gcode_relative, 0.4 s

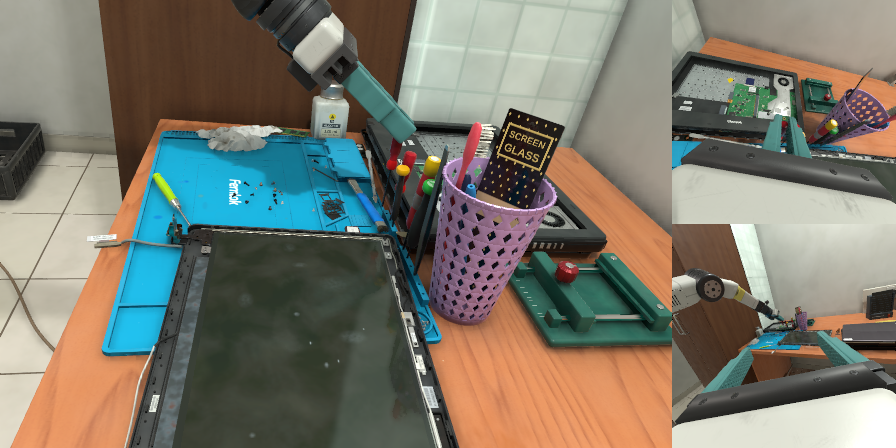R 562 -24 256, 30 95 -7, 95 -30 1, 110. L 767 740 125, 65 43 -63, 60 -79 8, 11. Camera 1041 243 343, -48 69 -54, 77 62 12

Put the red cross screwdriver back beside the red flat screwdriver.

T1 G91 G1 X0.0 Y-0.1 Z0.0
T2 G91 G1 X3.6 Y3.4 Z-5.8 A0.0 B0.0 C0.0 S0.0
